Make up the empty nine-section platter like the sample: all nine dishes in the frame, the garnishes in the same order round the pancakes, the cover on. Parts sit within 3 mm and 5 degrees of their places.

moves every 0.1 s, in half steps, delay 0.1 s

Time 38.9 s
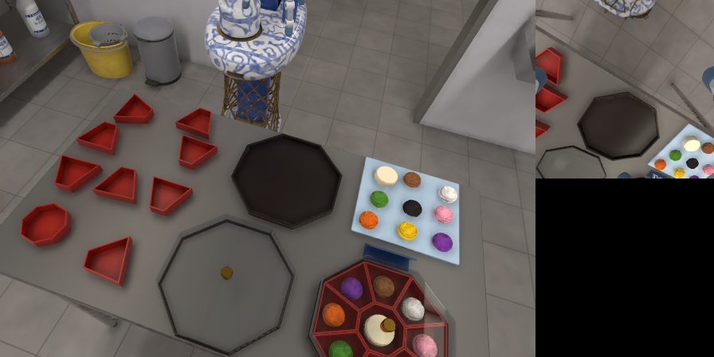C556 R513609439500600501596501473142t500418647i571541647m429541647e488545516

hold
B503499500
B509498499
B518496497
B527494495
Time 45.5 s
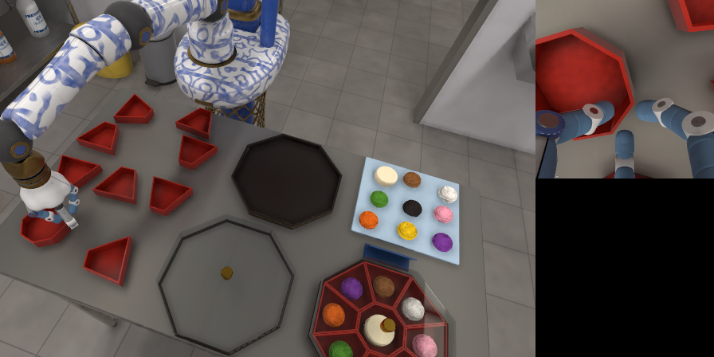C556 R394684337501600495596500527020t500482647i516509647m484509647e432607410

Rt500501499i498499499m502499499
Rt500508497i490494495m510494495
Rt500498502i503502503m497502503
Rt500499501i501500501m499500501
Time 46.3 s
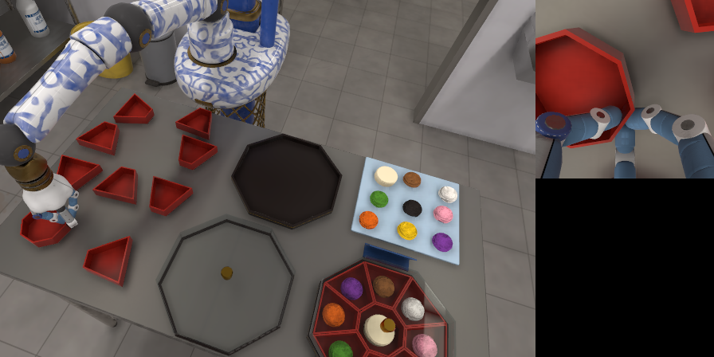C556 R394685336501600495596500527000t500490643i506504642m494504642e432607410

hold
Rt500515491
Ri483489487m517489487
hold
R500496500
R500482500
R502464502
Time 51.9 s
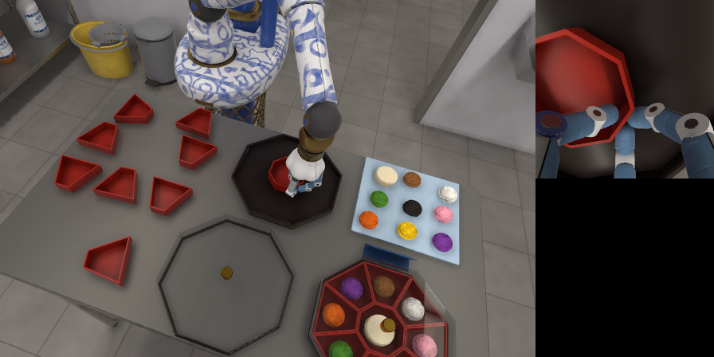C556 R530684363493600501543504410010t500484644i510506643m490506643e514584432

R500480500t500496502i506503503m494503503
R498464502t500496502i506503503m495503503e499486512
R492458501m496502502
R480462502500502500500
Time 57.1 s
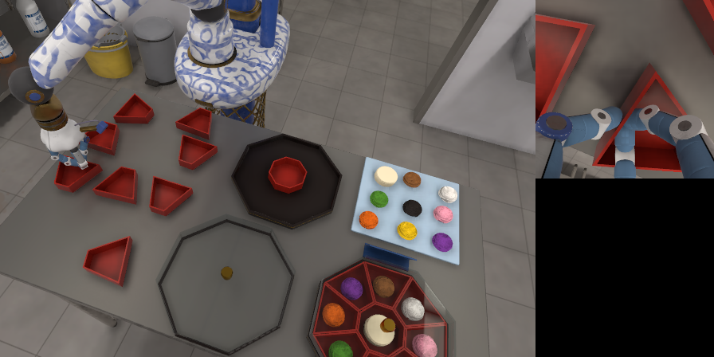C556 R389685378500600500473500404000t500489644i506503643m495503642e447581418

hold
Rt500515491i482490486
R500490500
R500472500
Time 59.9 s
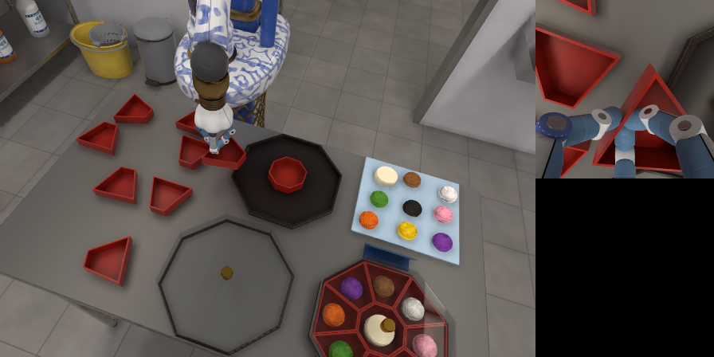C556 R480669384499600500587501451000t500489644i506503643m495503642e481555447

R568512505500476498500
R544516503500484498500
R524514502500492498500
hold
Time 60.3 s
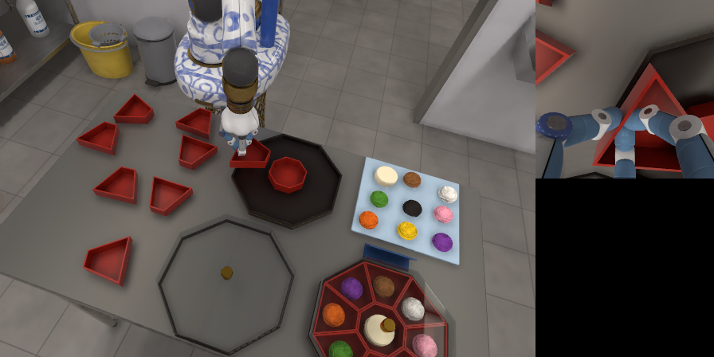C556 R493673385500600501594500466000t500489644i506503643m495503642e486557446

hold
hold
hold
R502510502498500500500
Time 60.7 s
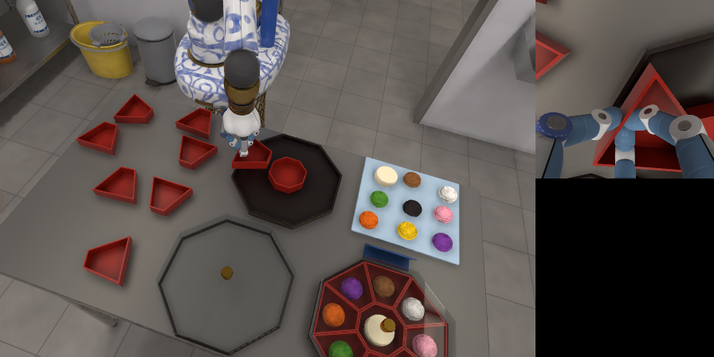C556 R493673385500600501594500466000t500489644i506503643m495503642e485557446

R502518504496502500500
R502520502
R502518500498500498500
R504516498e511508491
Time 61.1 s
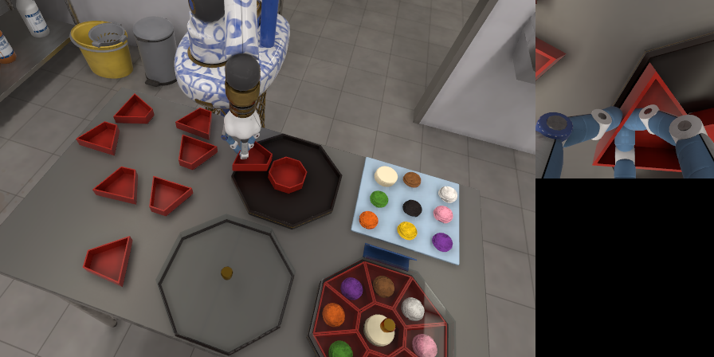C556 R494677385501600499594499465000t500489644i506503643m495503642e486558445

R506514498
R508512499
R504510498
R502512500
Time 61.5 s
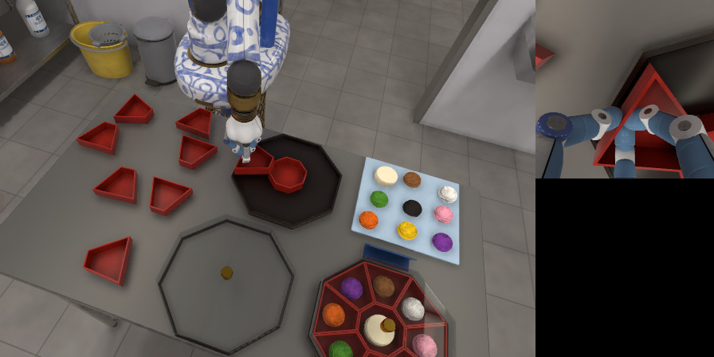C556 R495680385501600498594498465000t500489644i506503643m495503642e488559443

R500514500
R498514500
R498512500t500512494i486492491m513492491
Rt500504498i495497497m505497497
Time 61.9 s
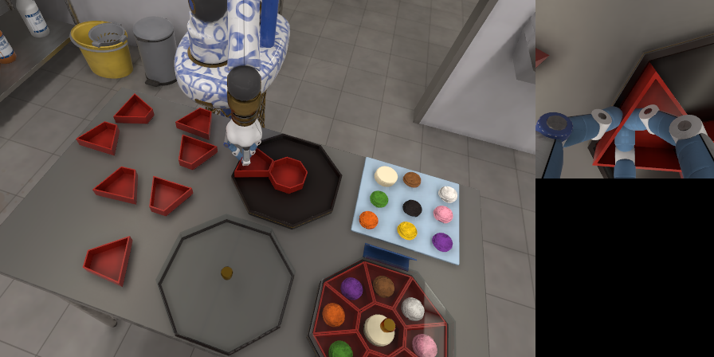C556 R495683385501600499594498465000t500489644i506503643m495503642e489560441

R500504500t500499500i501500500m499500500
Rt500499500i501500500m499500500
Rt500498500i501500500m499500500
Rt500497500i502501499m498501499
R498502502t500495500i503501499m497501499
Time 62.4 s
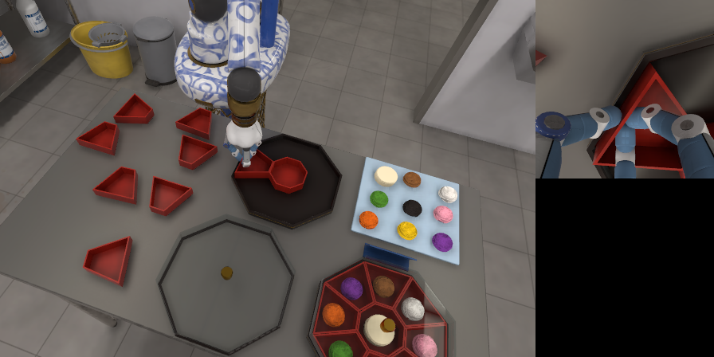C556 R495683385501600498594498465004t500488643i508505643m493505643e489561441

Rm496501500
Rt500495501i502501500m497501500
Rt500498501i503502501m497502501
R500496500t500498502i505503503m495503503
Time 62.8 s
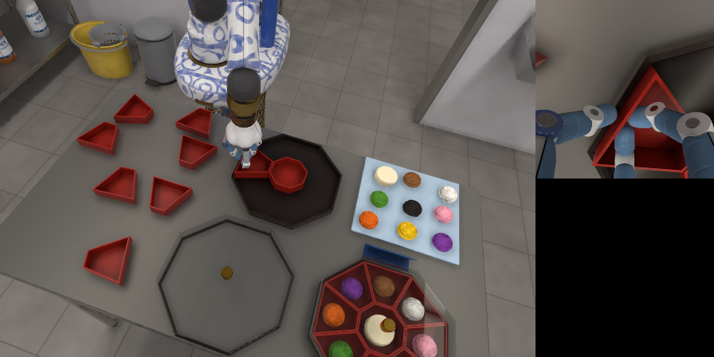C556 R495684385501600499594498465011t500483644i510506643m490506643e489561441

R500482500t500498502i506504503m494503503
R500466500t500498502i505503503m495503503
R496460502t500498501m496502502
R487462507i502501501
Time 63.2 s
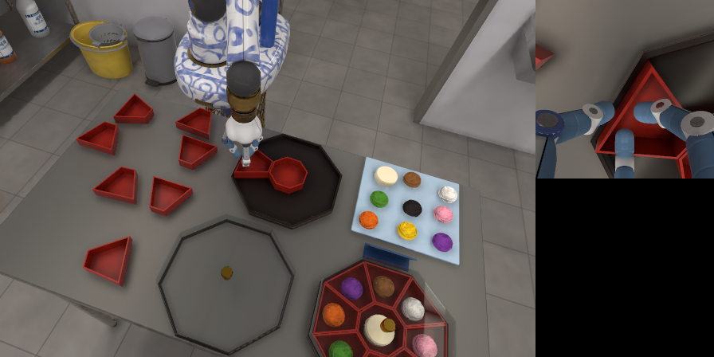C556 R495679385501600498594498465022t500480646i516509646m484509646e488559443

R465472517
R442482530502500502500
R423490540
R412496545
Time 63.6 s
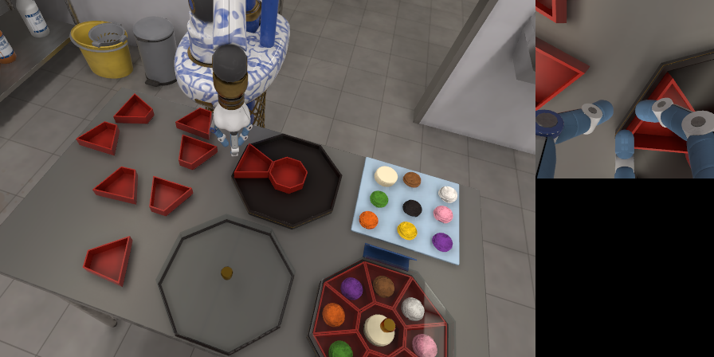C556 R483673391501600499594499465025t500479646i517510647m482510647e481554450

R406498547
R406498547
R406500547502502502500
R406500549
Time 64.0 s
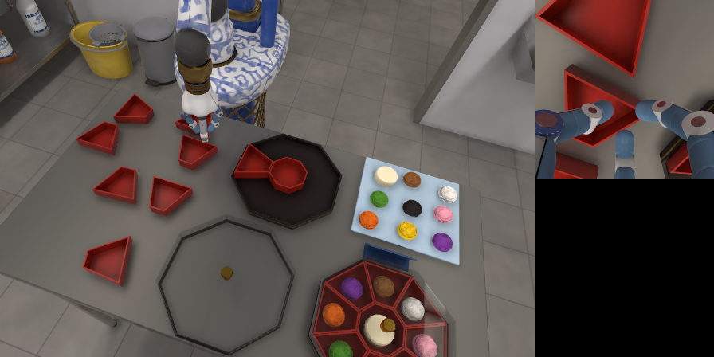C556 R463673402501600499594499465025t500479646i517510647m482510647e471550456

R406500549
R406500547
R406500547e481496513
R406500549502502502500
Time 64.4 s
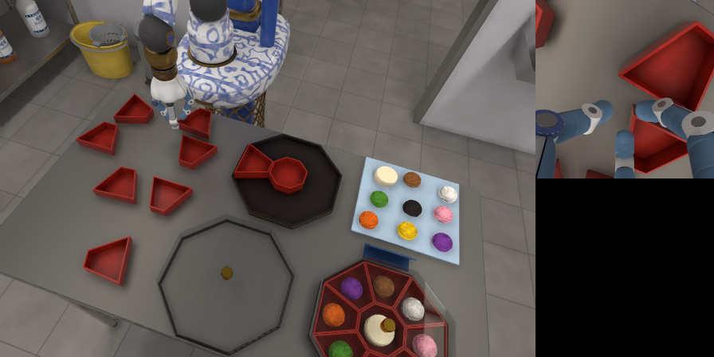C556 R442673412501600499593498464025t500479646i517510647m482510647e465549461

R408498547
R406500547
R404502549502500504500
R406502547
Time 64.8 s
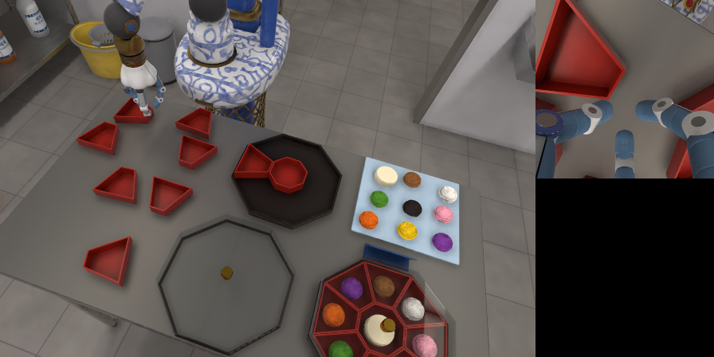C556 R425673421501600499593499464025t500479646i517510647m482510647e461549461

R414506544
R425510538
R446514526502500502500
R467518515
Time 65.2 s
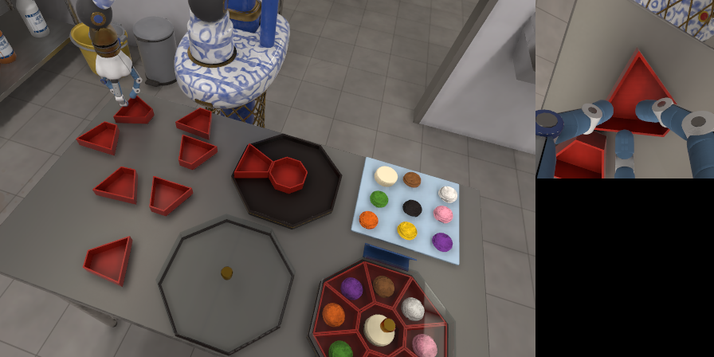C556 R407675431500600499593499464025t500479646i517510647m482510647e453551457

R485512507
hold
hold
hold
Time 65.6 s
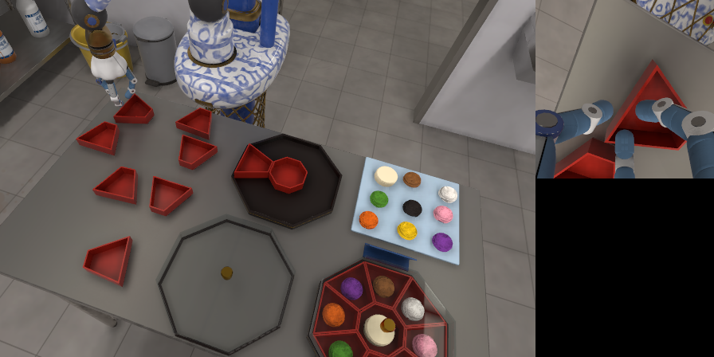C556 R405677432500600500593500464025t500479646i517510647m482510647e451551456

R506508498
R512516495
R510522495
R506526498t500503500i498499500m503499500
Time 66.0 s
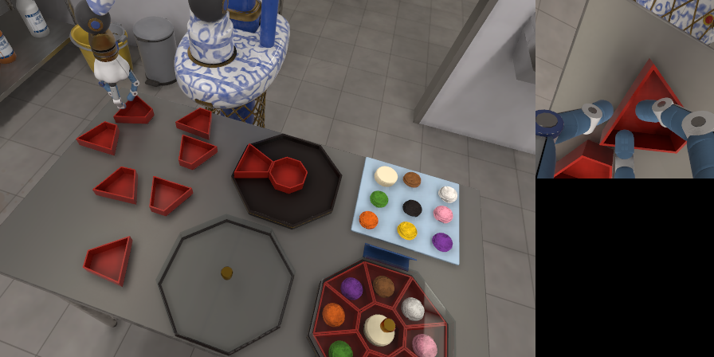C556 R406679431500600500593500464025t500479646i517510647m482510647e451552455

R500526500t500502499i497498499m503498499
R500524500t500509496i489493494m512493494
R500514500t500501500i499500500m501499500
Rt500506498i492496496m508495496
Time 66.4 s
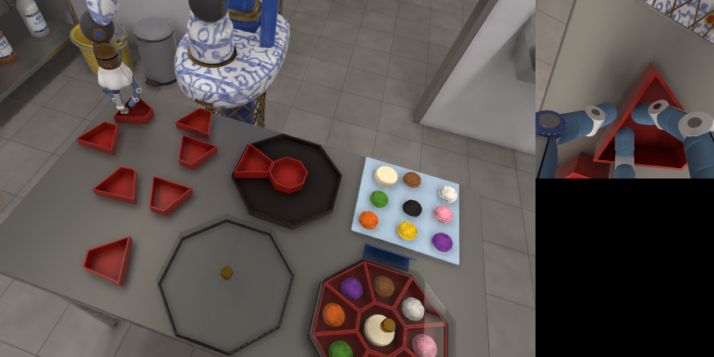C556 R407684431500600500593500464011t500485644i511506644m489506644e448554451

Rt500497502i503502503m497502503
Rt500500501i499500500m501500500
Rt500506498i493496497m507496497
Rt500500501i502501501m498501501
Rt500505498i493496497m507496497
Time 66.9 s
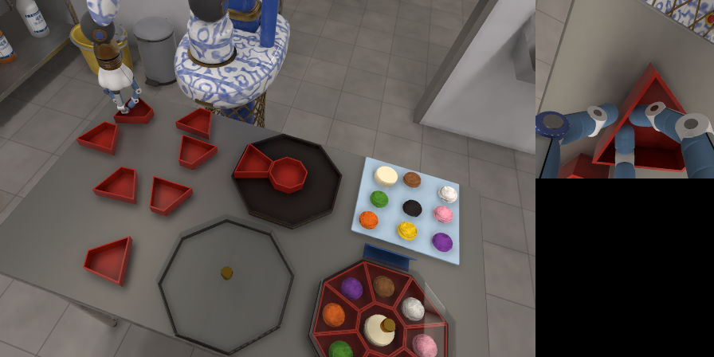C556 R407684431500600500593500464005t500488645i508505643m492505644e448554451

Rt500511494i488492492m513492491
Rt500514492i484490489m517490489
Rt500514493i484491489m516491489
Rt500515492i483490487m518490487
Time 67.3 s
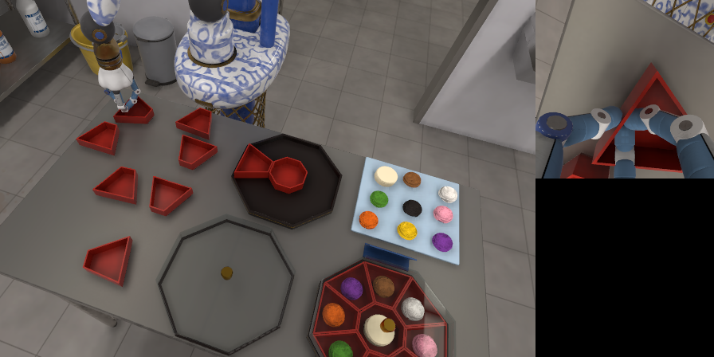C556 R407684431500600500593500464000t500489644i506503643m495503643e448554451

Rt500515491i482489486m518489486
Rt500515491m519489486
R500496500
R500480500
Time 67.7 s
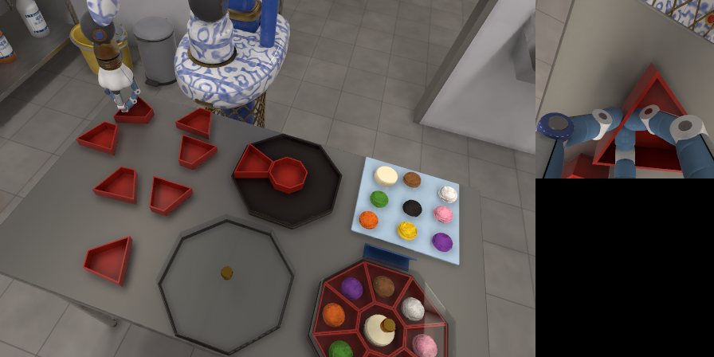C556 R407684431500600500593500464000t500490644i506503642m495503643e448554451

R502462500
R508448499500502500500
R516440495500506498500
R545450487500510498500
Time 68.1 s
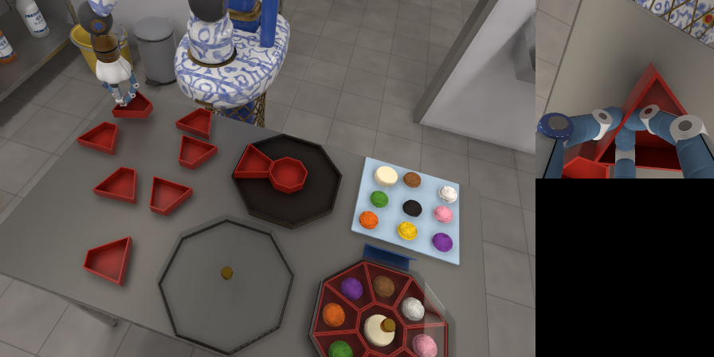C556 R408675431500600500593500463000t500490644i506503642m495503643e454550459

R574466480500514500500
R594482475502518500500
R602492474500520498500
R606498472500522498500
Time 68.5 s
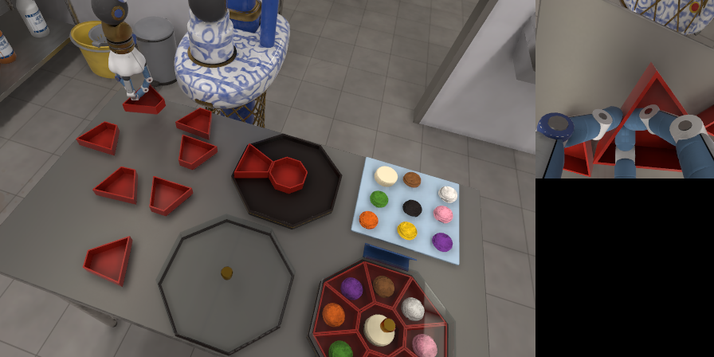C556 R424669426499600500588501452000t500490644i506503642m495503643e461547470

R608500472500522498500
R608500472500524498500
R608500472498524496500
R608500472498524496500
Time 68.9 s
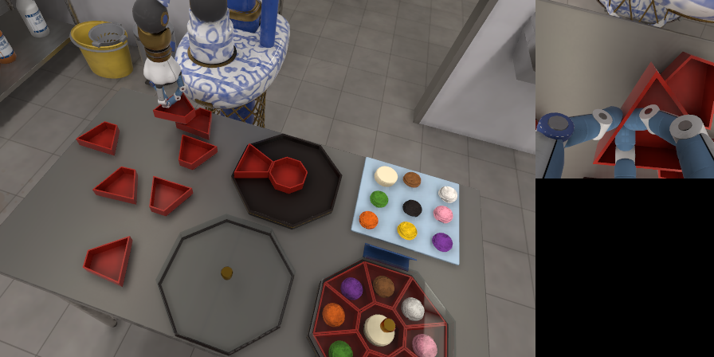C556 R447669421498600501578502438000t500490644i506503642m495503643e464546473

R608500472500524496500
R608500472500524496500
R608500472500526498500
R608500472498524498500e538506473
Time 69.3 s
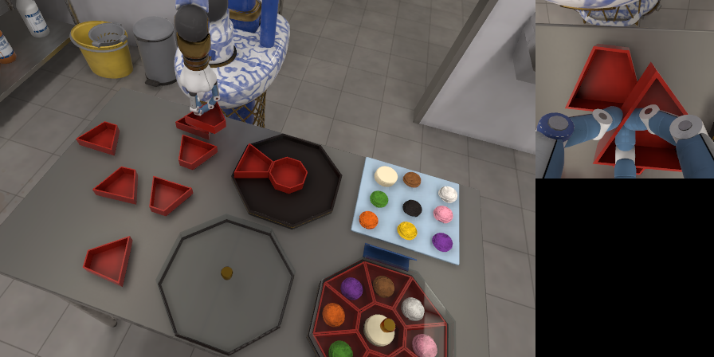C556 R471669415499600501566502425000t500490644i506503642m496503643e469547469

R608502472498522496500e542508471
R608502472500522496500e542512469
R606502474500522498500e544516469
R600506474500518498500e546516469
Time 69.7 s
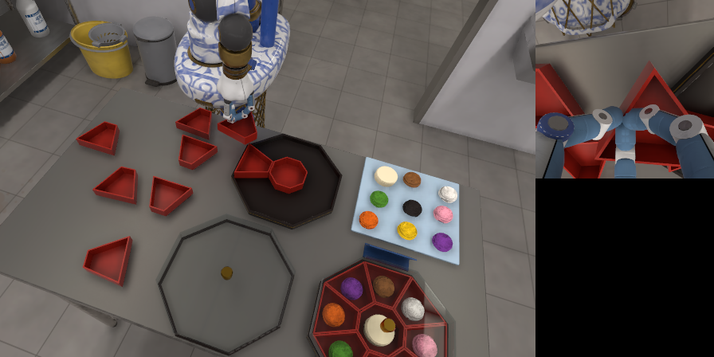C556 R491669410499600501554502416000t500490644i506503642m496503643e477548464

R588510477500514496500t500516491e544518469
R564516483500512496500
R537518491498508498500
R516512495
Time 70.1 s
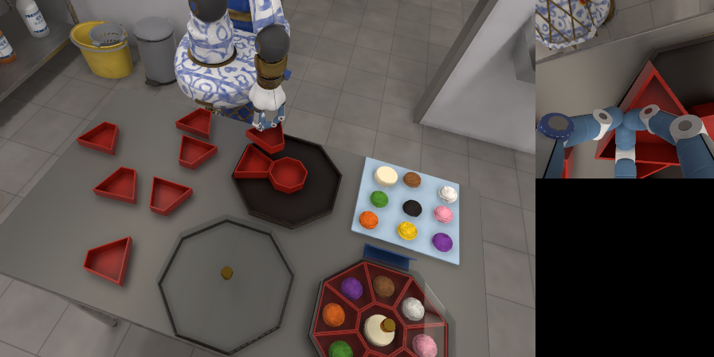C556 R509671405499600502544502410000t500490644i506503642m496503643e486552458

hold
R500500500500500498500
hold
hold
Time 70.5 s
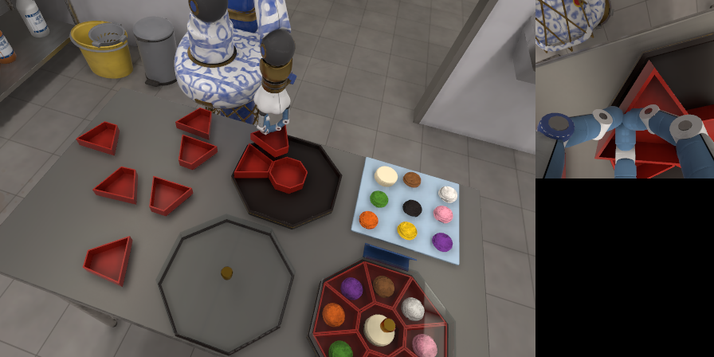C556 R511673404500600501543501410000t500490644i506503642m496503643e488553457

R498504500498502502500
R498506502496504502500
R500512500
R500516498
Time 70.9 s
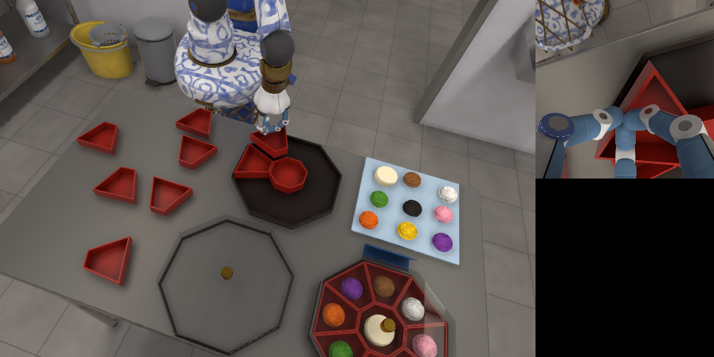C556 R511674405499600499541499409000t500490644i506503642m496503643e488553456

R500516494
R501512492
R499510492
R498512494
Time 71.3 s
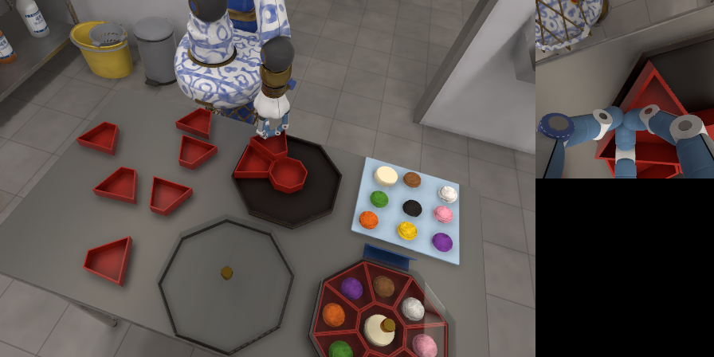C556 R511677403499600499541499409000t500490644i506503642m496503643e490554454

R500512498
R500512500
R500514502
R500514502500500502500t500512493i486492490m514491490
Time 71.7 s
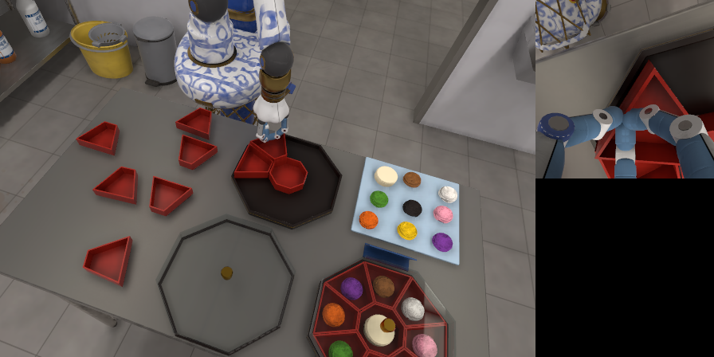C556 R511680403499600499541499409000t500490644i506503642m496503643e491556452

R500508502t500504498i495497497m505497497
R500504500500500500500t500499500i501500500m499500500
Rt500499500i501500500m499501500
Rt500498500i501501500m499501500
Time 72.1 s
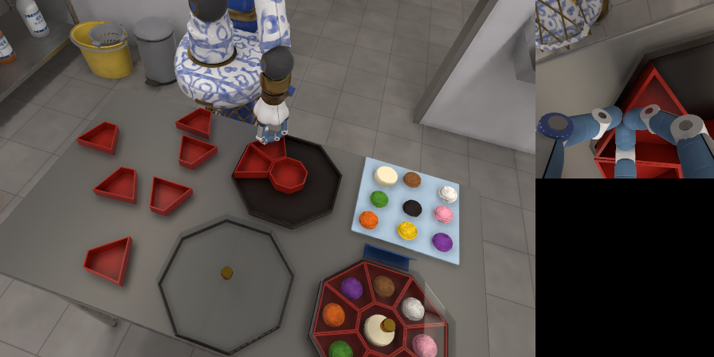C556 R511682403498600499541500409001t500489645i507504643m495504643e492556451

Rt500498500i501501500m498501500
Rt500495500i505503500m494503500
Rt500493501i507504502m492504502
Rt500495501i507504502m491504502
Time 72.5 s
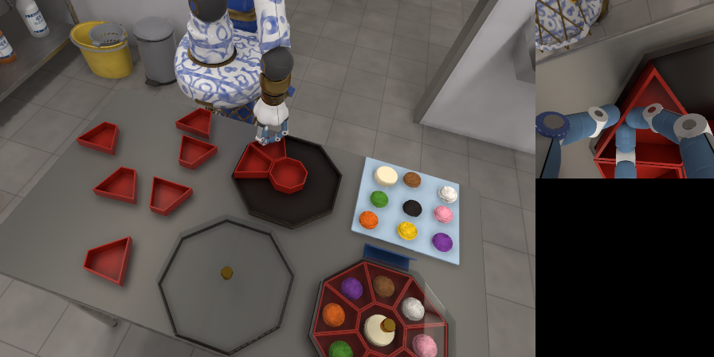C556 R511682403498600499541500409007t500485645i509505643m492506643e492556451

R500496500t500497501i506503502m493503502
R500480500i504502502m496502502
R498466500m498501501
R494464504t500499501
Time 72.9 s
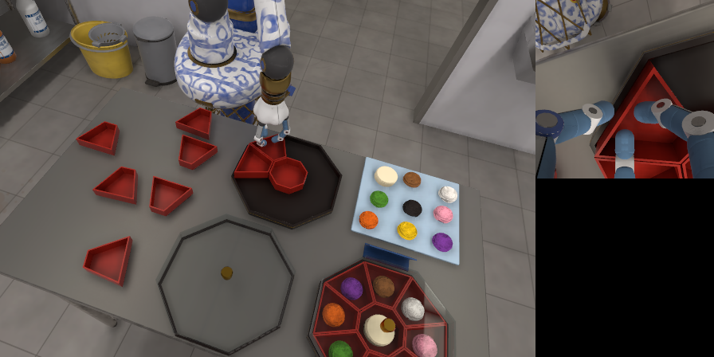C556 R511679403499600499541500409024t500480646i517510646m483510646e490555453

R485470507
R463480513502498500500
R438490521
R417496530504496498500
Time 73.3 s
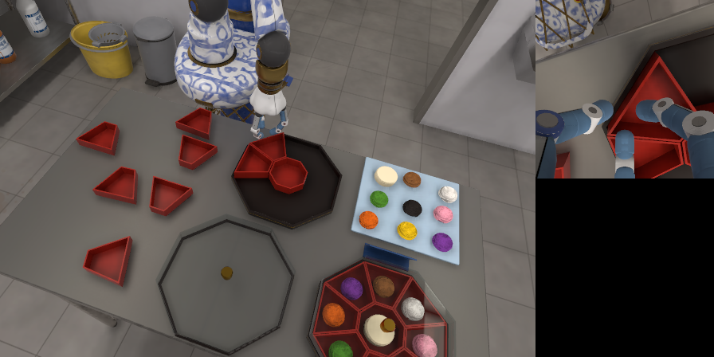C556 R505674405499600500542500409025t500479647i518510647m482510646e484551458

R405498535506494498500
R397500538506492500500
R397502538504492500500m499500500
R405506535504494500500
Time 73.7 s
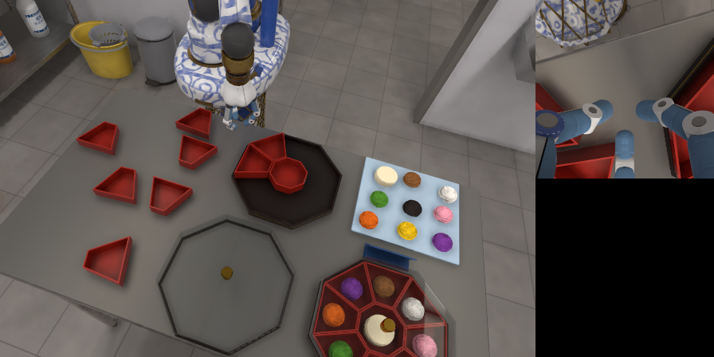C556 R485673413500600503546502411025t500479647i518510647m482510646e474548464

R415512532504496502500
R438516523504496502500
R463518513
R484512505
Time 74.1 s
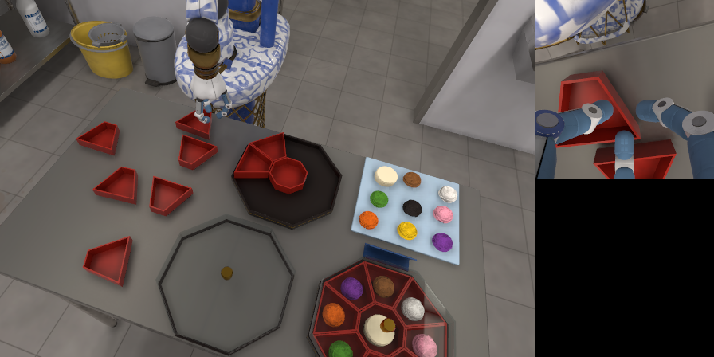C556 R470676419501600505549504413026t500479647i518510647m482510646e470548464

hold
hold
hold
R500512498
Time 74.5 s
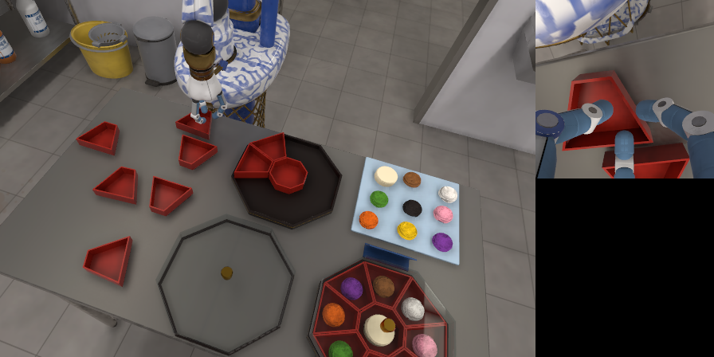C556 R468677419500600505549504413026t500479647i518510647m482510646e470548463

R500522500t500504500i498499500m502499500
R500524500t500505500i496498500m504498500
R502522498500498500500m504498500
R502522498t500506497i493496497m507497497
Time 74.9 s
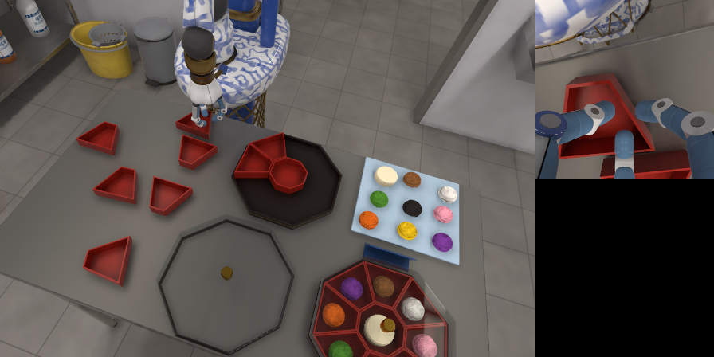C556 R468681419500600505549505413020t500483647i515509647m484509647e472550457

R502518498t500501500i499499500m502499500
R500510500t500499500
hold
R500500500
